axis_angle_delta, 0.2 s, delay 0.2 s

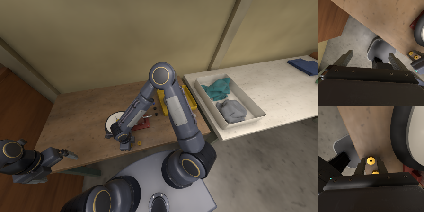R 294 65 822, 0 0 -100, 94 -34 0, 33. L 252 338 991, 0 0 -100, 36 -93 0, 110. Base. Camera 40 -27 1508, 55 -23 -80, -38 -92 0

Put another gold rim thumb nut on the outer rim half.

right position: 0.0 0.0 -0.7
left position: 0.0 0.0 0.0
